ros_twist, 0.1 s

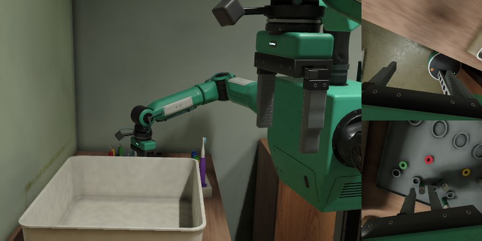R 455 -547 53, 0 0 -100, 35 -94 0, 27. L 432 488 474, 0 0 -100, 0 -100 0, 110. Base. Camera 685 968 606, -23 -95 -23, -97 23 2

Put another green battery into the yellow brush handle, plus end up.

right_twist: {linear: {x: 0.000, y: -0.001, z: 0.005}, angular: {x: 0.00, y: 0.00, z: 0.00}}
right_gripper: {position: 0.009}
left_twist: {linear: {x: 0.000, y: 0.000, z: 0.000}, angular: {x: 0.00, y: 0.00, z: 0.00}}
left_gripper: {position: 0.110}
cmd_vel: {linear: {x: 0.000, y: 0.000}, angular: {z: 0.00}}
